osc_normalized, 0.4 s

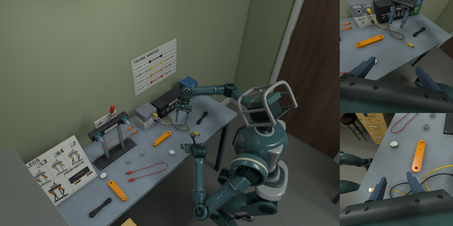R 542 -159 109, -8 64 -77, 99 11 -1, 54. L 400 41 146, 40 -65 -64, -88 -46 -8, 110. Base. Camera 114 1048 1443, 28 -66 -70, -92 -38 -1

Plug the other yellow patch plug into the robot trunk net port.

[-0.155, -0.025, -0.052, -0.001, -0.007, 0.469, -0.09, 0.000, 0.000, 0.000, 0.000, 0.000, 0.000, -1.00, 0.000, 0.000, 0.000]
